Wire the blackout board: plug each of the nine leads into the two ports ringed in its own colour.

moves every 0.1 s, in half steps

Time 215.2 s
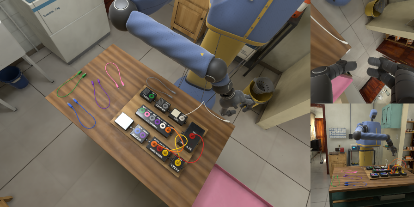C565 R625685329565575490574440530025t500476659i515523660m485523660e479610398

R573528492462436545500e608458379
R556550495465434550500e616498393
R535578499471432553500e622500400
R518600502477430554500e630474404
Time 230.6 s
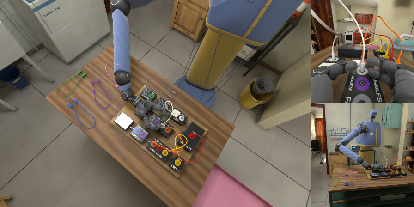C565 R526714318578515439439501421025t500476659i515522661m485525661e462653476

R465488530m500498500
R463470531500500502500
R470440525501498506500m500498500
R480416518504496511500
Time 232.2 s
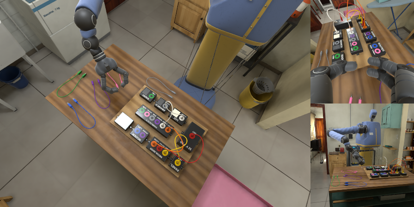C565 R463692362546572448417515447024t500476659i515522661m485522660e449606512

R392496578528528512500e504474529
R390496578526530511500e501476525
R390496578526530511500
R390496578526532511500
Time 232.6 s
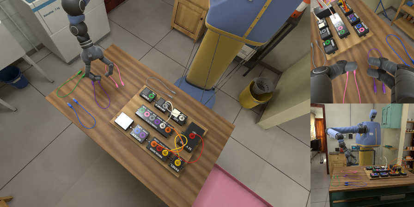C565 R438693378530584455406517469024t500476659i515522661m485522660e450600519

R393496576526532511500
R402502568529530510500
R421510555533526511500
R443530539538518512500
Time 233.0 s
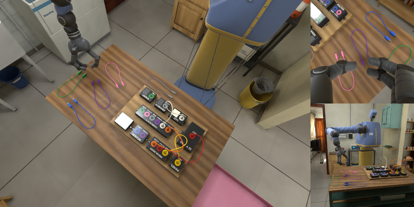C565 R419693392517592466401515491024t500476659i515522661m485522660e450599519

R469558520548508514500
R489570506550502514500e484536368
R502562498542498513500e490508388
R504542499528498512500e491488412
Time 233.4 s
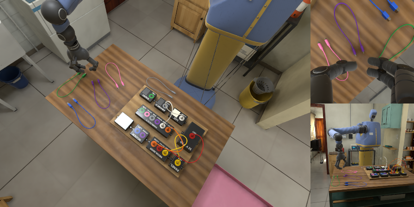C565 R412707398507600498400507500024t500476659i515522661m485522660e447603498

R506534501523498509500e494482421
R506534501521498508500e496486422
R502532498519498506500e500492429
R502530498513498505500e500496441
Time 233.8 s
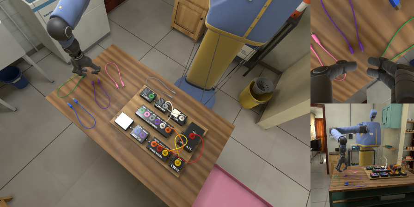C565 R412715398502599513400502499024t500476659i515522661m485522660e446599484

R502518500507498504500e502496468
Re500498480
hold
hold
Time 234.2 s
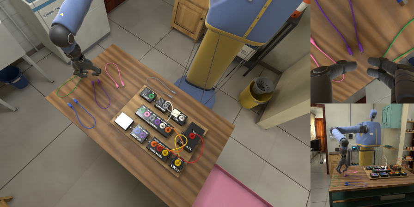C565 R412718398500599516400500498024t500476659i515522661m485522660e446598481

hold
hold
hold
hold
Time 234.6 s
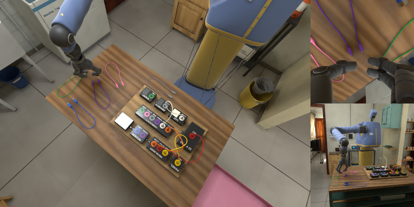C565 R412718398500599516400500498024t500476659i515522661m485522660e446598481

hold
R504494501
hold
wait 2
R508508491e502498480
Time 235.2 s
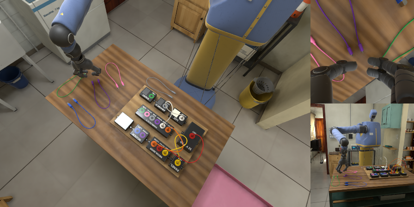C565 R412717398500599516400500498024t500476659i515522661m485522660e446598481

R510518482e502498468
R513522468498500500500e503492456
R514522460498498500500e504498450
R511520466498498502500e504504458
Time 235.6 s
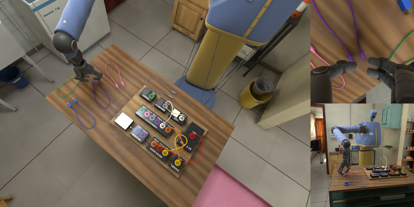C565 R414722391500599515400501498024t500476659i515522661m485522660e447596473

R511524478e504514468
R508520491e503510476
R505518497e503514484
R504514501e502512488
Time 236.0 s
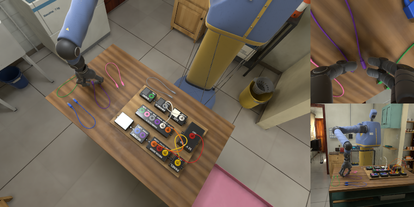C565 R415727388500599515400500497024t500476659i515522661m485522660e447598469

R504512501
R502506500
R502506500
hold
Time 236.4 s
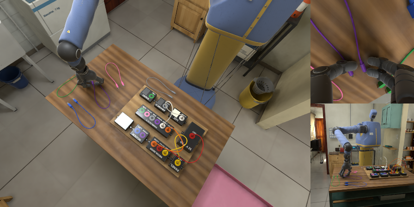C565 R415730388500599515400500497023t500476659i515522660m485522660e448599469

Ri500501500
hold
hold
Rt500503500i500498501m500497500
